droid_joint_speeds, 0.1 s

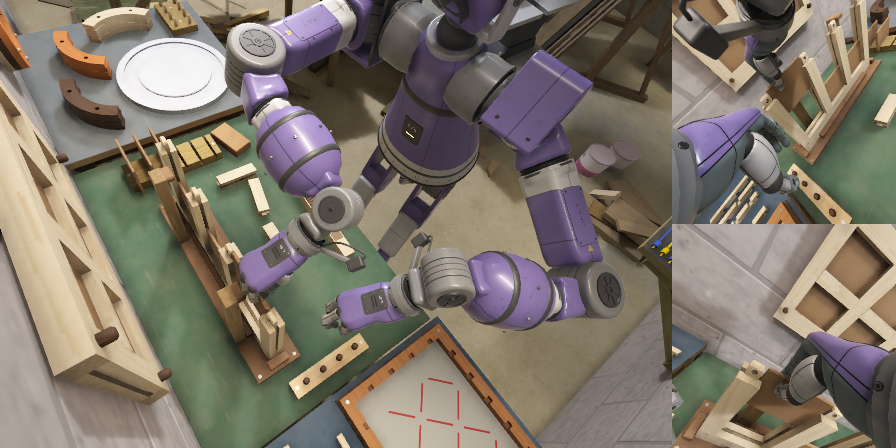R joints 110 4 -101 88 45 -88 103, 557 69 279, 21 -6 -98, 95 -24 21, 0, tips 15 38 124, 16 53 126, 7 45 62, -10 44 56. L joints 57 61 -38 120 66 -69 12, 454 203 252, 0 0 -100, -82 57 0, 45, tips 15 -17 125, 24 -77 126, 6 -77 125, -10 -40 66. Torso joints 497. Base. Camera 689 253 927, -45 -26 -85, -70 70 15

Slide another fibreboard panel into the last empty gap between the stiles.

[-0.05, -0.14, -0.48, 0.12, -0.49, -0.05, 0.51, 1.00, 0.000, 0.000, 0.000, 0.000, 0.011, 0.000, 0.000, 0.000, 0.000, 0.000, 0.000, 0.000, 0.02, 0.01, 0.01, 0.02, 0.01, -0.02, 0.01, 0.53, 0.000, 0.000, 0.000, 0.000, 0.000, 0.000, 0.000, 0.000, 0.000, 0.000, 0.000, 0.000, -0.006, 0.000, 0.000, 0.00]
